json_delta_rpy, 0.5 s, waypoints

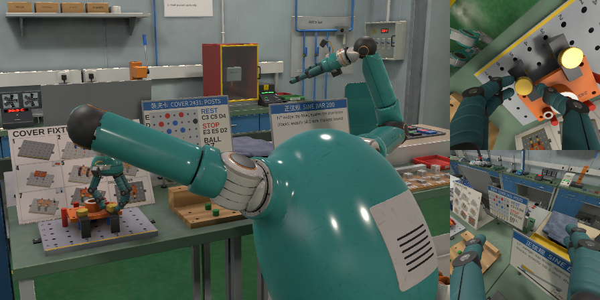R 405 -424 403, 88 21 -42, 28 -96 11, 126, tips 0 -75 146, 12 74 147, -12 74 147. L 529 276 88, -2 -2 -100, 84 54 -3, 34, tips 0 26 145, 12 -25 146, -12 -25 147. Base. Camera -642 956 547, 70 -67 -23, -70 -72 -1

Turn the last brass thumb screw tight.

{"right": {"position": {"x": -0.5, "y": 0.0, "z": 0.2}}, "left": {"position": {"x": -4.3, "y": 1.3, "z": 0.0}, "rotation": {"roll": -0.1, "pitch": -0.1, "yaw": 68.4}, "thumb": {"thumb_x": 0.0, "thumb_y": -0.5, "thumb_z": 0.0}, "index": {"index_x": 0.0, "index_y": 0.1, "index_z": -0.1}, "middle": {"middle_x": 0.0, "middle_y": 1.0, "middle_z": -0.2}}, "base": {"forward": -0.1, "left": 0.2, "turn_left": 0.0}}
